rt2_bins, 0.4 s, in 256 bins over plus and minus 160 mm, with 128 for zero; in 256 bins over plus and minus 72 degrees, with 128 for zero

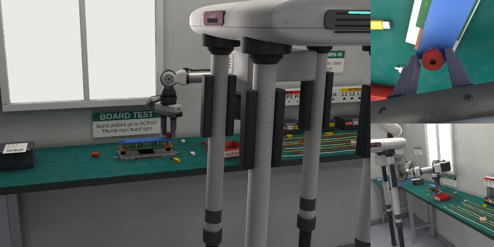R 638 163 87, 0 0 -100, 84 54 0, 38. Base. Camera -941 553 520, 93 -27 -23, -28 -96 1

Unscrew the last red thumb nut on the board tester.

0 127 129 128 128 128 123 255 128 128 128
